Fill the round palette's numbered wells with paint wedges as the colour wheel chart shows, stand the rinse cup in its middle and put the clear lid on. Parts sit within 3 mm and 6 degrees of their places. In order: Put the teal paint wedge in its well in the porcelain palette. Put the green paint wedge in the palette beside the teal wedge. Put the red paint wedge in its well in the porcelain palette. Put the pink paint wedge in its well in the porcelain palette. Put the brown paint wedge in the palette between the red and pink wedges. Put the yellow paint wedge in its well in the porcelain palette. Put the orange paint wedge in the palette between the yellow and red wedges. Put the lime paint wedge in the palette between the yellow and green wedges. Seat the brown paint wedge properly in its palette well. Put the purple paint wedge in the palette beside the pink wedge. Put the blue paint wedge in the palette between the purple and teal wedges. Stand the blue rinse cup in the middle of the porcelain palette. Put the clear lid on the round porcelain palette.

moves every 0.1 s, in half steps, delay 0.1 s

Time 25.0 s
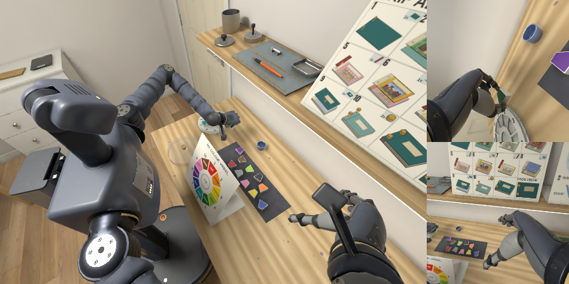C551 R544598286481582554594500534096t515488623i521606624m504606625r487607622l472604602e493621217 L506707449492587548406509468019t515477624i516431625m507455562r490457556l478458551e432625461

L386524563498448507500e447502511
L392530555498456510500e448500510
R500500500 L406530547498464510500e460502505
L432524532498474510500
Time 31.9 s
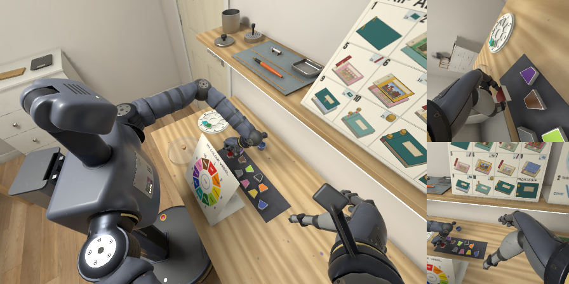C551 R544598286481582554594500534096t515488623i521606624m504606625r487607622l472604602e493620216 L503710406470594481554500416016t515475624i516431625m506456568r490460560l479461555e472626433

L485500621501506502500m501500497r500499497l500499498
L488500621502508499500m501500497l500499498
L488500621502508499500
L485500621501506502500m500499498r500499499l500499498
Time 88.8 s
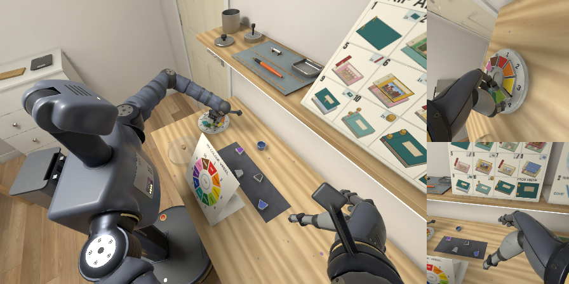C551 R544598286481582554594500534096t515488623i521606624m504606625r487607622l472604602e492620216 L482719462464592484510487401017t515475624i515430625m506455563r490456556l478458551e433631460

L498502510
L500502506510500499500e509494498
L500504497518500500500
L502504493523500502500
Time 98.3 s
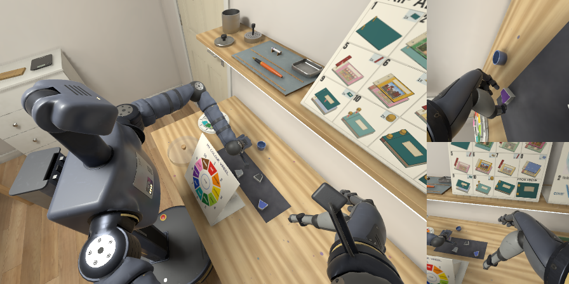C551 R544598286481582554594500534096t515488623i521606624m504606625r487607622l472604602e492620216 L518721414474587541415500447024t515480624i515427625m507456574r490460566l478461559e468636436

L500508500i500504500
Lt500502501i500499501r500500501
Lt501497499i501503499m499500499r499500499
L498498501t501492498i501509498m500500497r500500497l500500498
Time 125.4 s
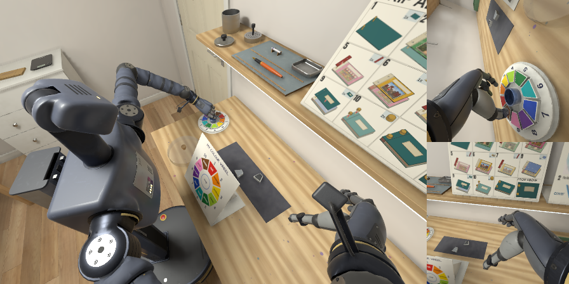C551 R544598286481582554594500534096t515488623i521606624m504606625r487607622l472604602e492620216 L477709474543584534438500578040t515491624i515416625m507457572r490459562l478460556e385619460

L432478414500546500500r500500502
L422494403500554500500m500500501r500500502
L420500397498556501500r500500502l501500501
L420502397497556503500r500501501
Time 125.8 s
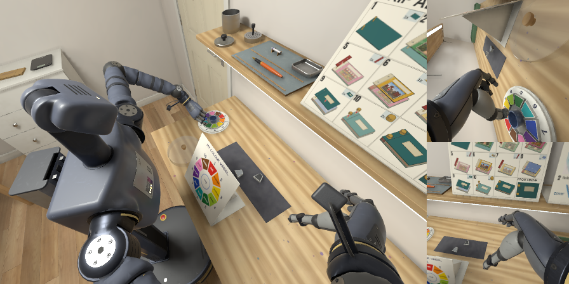C551 R544598286481582554594500534096t515488623i521606624m504606625r487607622l472604602e492620216 L464703456551584519466500594041t515492624i515415625m507456574r490459565l478460558e374613456

L420504397500558503500r500501501
L421506399500558503500l500501501e484488490
L431510407498552501500
L441512422498544501500
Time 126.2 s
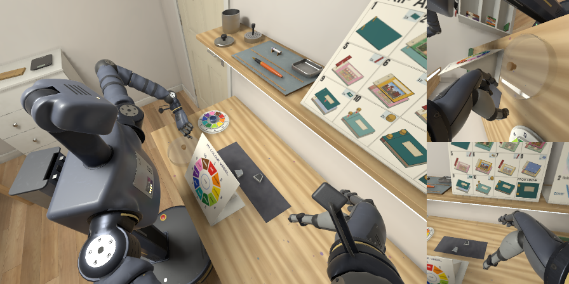C551 R544598286481582554594500534096t515488623i521606624m504606625r487607622l472604602e492620216 L447704433553585497507499600041t515492624i515415625m507456574r490460566l479461559e368609453

L456512443498532501500
L474508464498520501500
L489506483
hold
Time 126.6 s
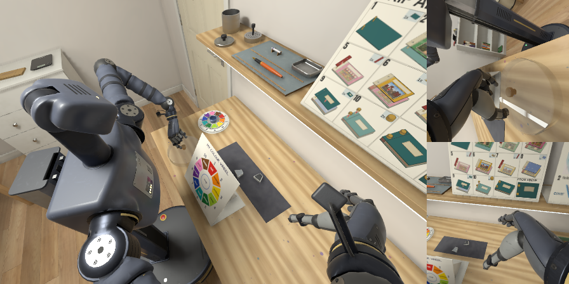C551 R544598286481582554594500534096t515488623i521606624m504606625r487607622l472604602e492620216 L438706420550585484531500595041t515492624i515415625m507456574r490460566l479461560e369608453

L500500500
hold
L500502500t500496500i500505500
L500512500t500488500i500513500
L498522501i500513500
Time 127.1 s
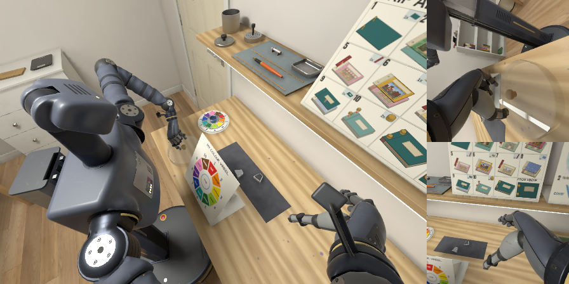C551 R544598286481582554594500534096t515488623i521606624m504606625r487607622l472604602e492620216 L437706419550585483532500595040t515491624i515416625m507456574r490460566l479461560e369608453

L498526501500502500500t500490500i500512500
L501526502t500491500i501512500
L500522500t500491500i501511500
L500516500t500490500i500502500
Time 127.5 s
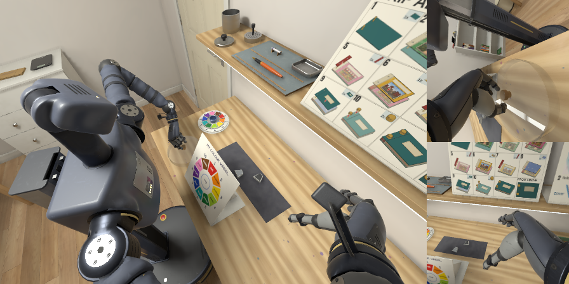C551 R544598286481582554594500534096t515488623i521606624m504606625r487607622l472604602e492620216 L437712419549585483532500595018t515477624i515433625m507456574r490460566l479461560e373611455

L498510501t500500499i500502499
L500508500t502495498i502509497m500500498r500500498l500499498
L500504500t503489496i503516495m500500497r500500497l501500497
Lt503486496m500500497r500500497l501500497
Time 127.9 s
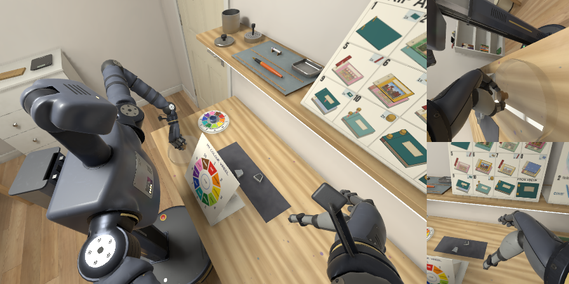C551 R544598286481582554594500534096t515488623i521606624m504606625r487607622l472604602e492620216 L437714419550585483532500595013t514474624i515436625m507456574r490460566l479461559e374612456

Lt502485496i502516495m500500497r500500497l501499497
Lt502485496m500500497r500500497l501500497
Lm500500497r500500497l500500498
L501498502t503485496m500500497r500500497l500500498
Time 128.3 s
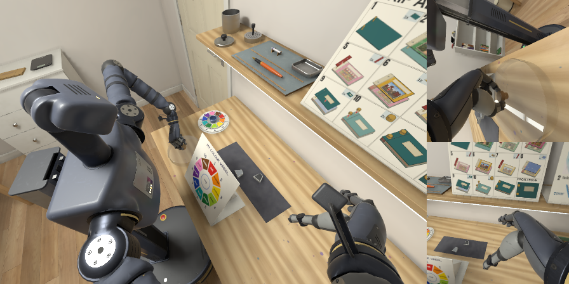C551 R544598286481582554594500534096t515488623i521606624m504606625r487607622l472604602e492620216 L437714419549585483532500595012t514473624i515437625m507456569r490460561l479461555e374612456

L501486502
L501470502500498500500m500500497r500499497l500499498
L505450506500494500500
L510436515500488500500t501484496m500500497e459478474
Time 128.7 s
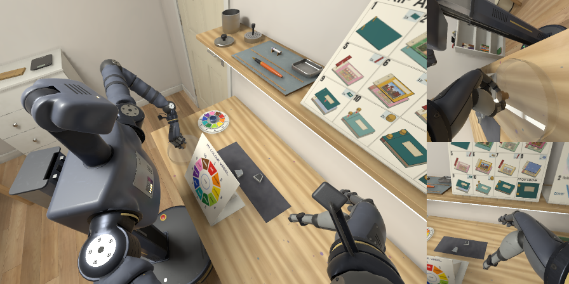C551 R544598286481582554594500534096t515488623i521606624m504606625r487607622l472604602e492620216 L438711420549585483532500595012t516473624i515438625m507456567r491460558l479460553e372610455

L524442532500476500500r499499499l500499499e461484476
L537456547500464500500
L548478562500456500500m500499499r499499499l500499499
L554494569500450500500
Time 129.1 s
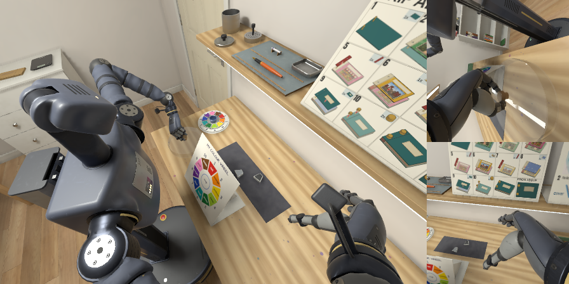C551 R544597286481582554594500534096t515488623i521606624m504606625r487607622l472604602e492620216 L442699426551586492515500599012t516473624i515437625m507456564r490459557l478459551e365606450

L558500571500446500500
L558498571500446500500r500498499
L557498570502446499500
L557500570502446499500
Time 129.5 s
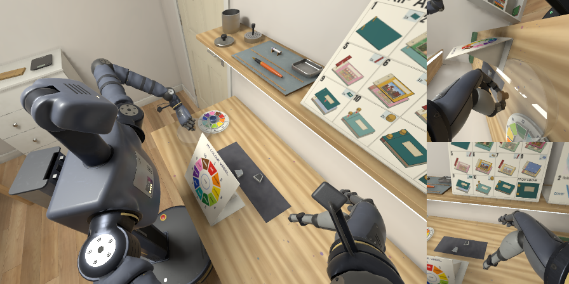C551 R544598286481582554594500534096t515488623i521606624m504606625r487607622l472604602e492620216 L456699444549586514472500596012t516473624i515437625m507455563r490457556l478458551e368608452

L557500573502446499500
L558500571502448499500
L558500571502448499500
L557504570502448499500
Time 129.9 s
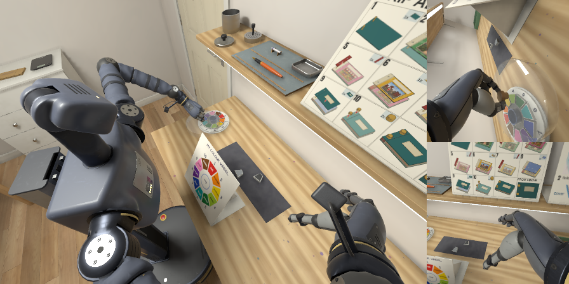C551 R544598286481582554594500534096t515488623i521606624m504606625r487607622l472604602e492620216 L466699459542586530441500581012t516473624i515437625m507455563r490457555l478458551e373608455

L547506558502458499500
L535506541500468500500
L529504533503474500500
L522504526503478500500
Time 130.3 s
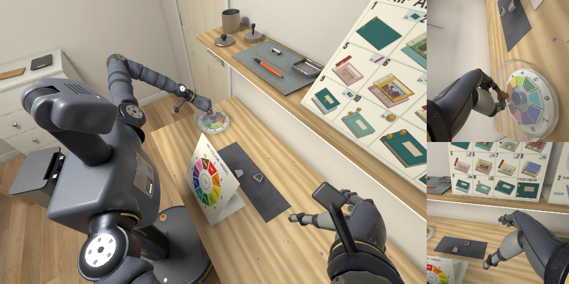C551 R544598286481582554594500534096t515488623i521606624m504606625r487607622l472604602e492620216 L476700472530586541419500558012t516473624i515437625m507455563r490457555l478458551e383607459

L517506520502484499500
L511508509
L503510503500498500500
L500506500t500485496
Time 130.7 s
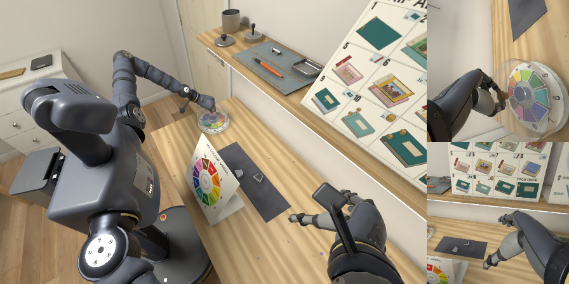C551 R544598286481582554594500534096t515488623i521606624m504606625r487607622l472604602e492620216 L479702477525585545412500548012t516473624i515437625m507455563r490457555l478458551e390605460

hold
hold
hold
hold
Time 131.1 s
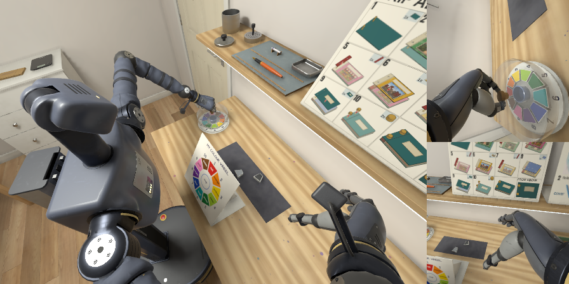C551 R544598286481582554594500534096t515488623i521606624m504606625r487607622l472604602e492620216 L479703477525586545412500548012t515473624i515437625m507455563r490457555l478458551e391605461

L500514500
L502526499
L502530499
L500526500
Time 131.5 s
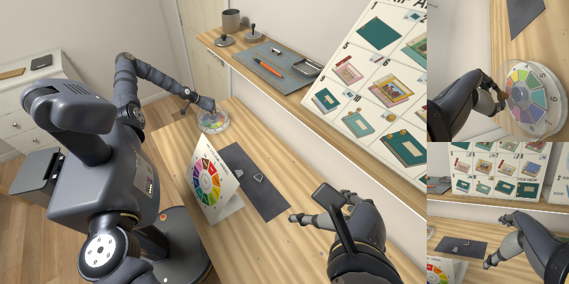C551 R544598286481582554594500534096t515488623i521606624m504606625r487607622l472604602e492620216 L480706477525586545412500548012t515473624i515437625m507455563r490457555l478458551e391609461

L499520498
L499516498
L499512498
L499510498
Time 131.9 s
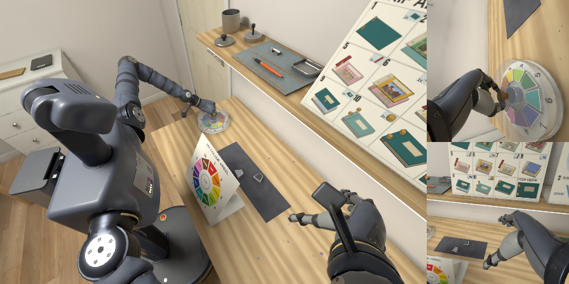C551 R544598286481582554594500534096t515488623i521606624m504606625r487607622l472604602e492620216 L480711477525586546412500548012t515473624i515437625m507455563r490457555l478458551e392613462

L500508500
L500506500
hold
hold
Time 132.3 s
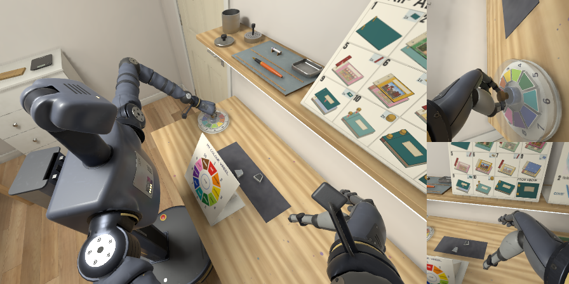C551 R544598286481582554594500534096t515488623i521606624m504606625r487607622l472604602e492620216 L480712477525585546412500548012t514473624i515437625m507455563r490457555l478458551e392614462

hold
Lt501488497i502512496
L500502500t500496499i500504499
Lt500501500i500499500
Lt500502500i500498500
L498500501t500503500i500497500
L500496500t500504500i500496500
L500484500t501511500i500485500m500501505r500502504l500502504
